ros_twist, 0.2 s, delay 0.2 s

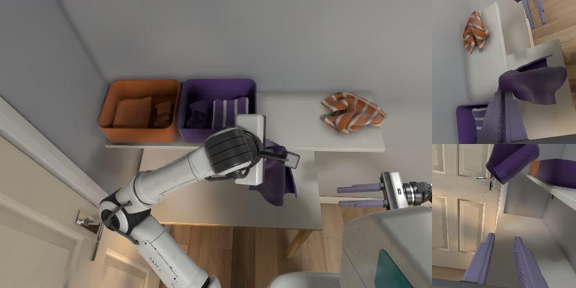R 405 -94 1030, 1 97 -24, 100 -1 0, 32. L 408 153 1325, 50 -30 -81, -85 1 -53, 5. Base. Camera 61 202 1923, 51 11 -86, 6 -99 -8

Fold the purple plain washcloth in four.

right_twist: {linear: {x: 0.000, y: 0.000, z: 0.000}, angular: {x: 0.00, y: 0.00, z: 0.00}}
right_gripper: {position: 0.032}
left_twist: {linear: {x: -0.001, y: 0.004, z: -0.098}, angular: {x: 0.26, y: 0.50, z: 0.08}}
left_gripper: {position: 0.006}
cmd_vel: {linear: {x: 0.000, y: 0.000}, angular: {z: 0.00}}
